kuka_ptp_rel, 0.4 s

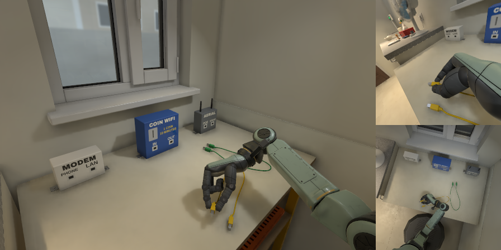R joints 13 -3 104 61 -103 -18, 403 145 50, -51 60 -62, 78 63 -3, 1, tips 20 41 149, 22 69 150, 8 54 75, -14 52 68. Torso joints 643. Base. Camera 102 434 472, 77 -49 -40, -53 -85 3

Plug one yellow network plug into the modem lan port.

PTP_REL {A1 -3.95, A2 -0.81, A3 -0.76, A4 0.92, A5 8.45, A6 14.93}
GRIP(0.6)
SET_thumb({thumb_x 1.6, thumb_y 1.2, thumb_z 0.3})
